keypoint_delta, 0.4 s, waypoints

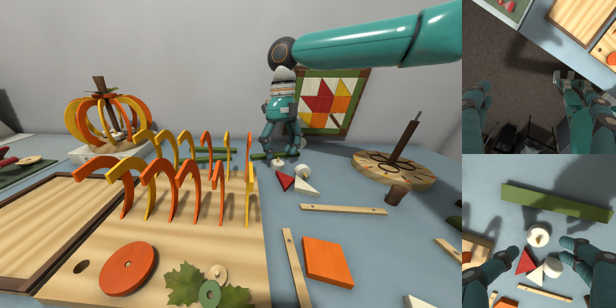R 139 202 386, 7 99 -15, 90 0 43, 55, tips 0 -36 145, 12 35 146, -12 36 146. L -417 -81 -76, 0 100 1, 90 0 43, 126, tips 0 75 145, 12 -74 147, -12 -74 147. Base. Head -25 29. Camera 236, 0 48 88, 100 0 0

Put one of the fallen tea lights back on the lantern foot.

R498531500496501499504501503t500500500i500500500m500501500 L500500500 B500500500
